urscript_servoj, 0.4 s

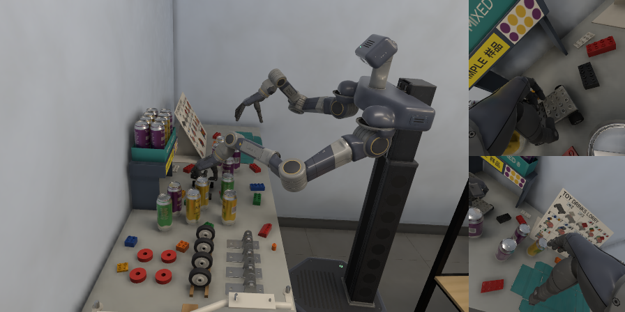R joints 49 79 -57 104 58 -98 41, 518 -222 1067, 0 0 -100, 100 0 0, 96, tips 15 -12 123, 21 106 124, 4 106 125, -13 107 122, -28 104 102. L joints 15 68 -71 59 35 -64 46, 684 79 873, 3 -1 -100, -100 -2 -3, 23, tips 17 -20 106, 17 -73 108, 6 -43 69, -10 -41 60, -21 -40 55. Torso joints 552. Base. Camera 498 1310 1568, 5 -91 -42, -99 -8 6
servoj([0.8518, 1.3871, -1.0013, 1.8130, 1.0189, -1.7021, 0.7076]) # right
rq_move(0) # right
set_thumb([0.015, -0.012, 0.123]) # right
set_index([0.021, 0.106, 0.124]) # right
set_middle([0.004, 0.106, 0.125]) # right
set_ring([-0.013, 0.107, 0.122]) # right
set_little([-0.028, 0.104, 0.102]) # right
servoj([0.2555, 1.1821, -1.2445, 1.0212, 0.6121, -1.1155, 0.8086]) # left
rq_move(194) # left
set_thumb([0.017, -0.020, 0.106]) # left
set_index([0.017, -0.073, 0.108]) # left
set_middle([0.006, -0.043, 0.069]) # left
set_ring([-0.010, -0.041, 0.060]) # left
set_little([-0.021, -0.040, 0.055]) # left
set_torso([0.552])
set_base([0.000, 0.000, 0.0000])

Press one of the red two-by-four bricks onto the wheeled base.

servoj([0.2563, 1.2198, -1.2158, 1.0424, 0.6348, -1.1672, 0.7912]) # left
rq_move(193) # left
set_index([0.017, -0.074, 0.108]) # left
set_middle([0.006, -0.044, 0.074]) # left
set_ring([-0.010, -0.040, 0.064]) # left
set_little([-0.021, -0.040, 0.057]) # left
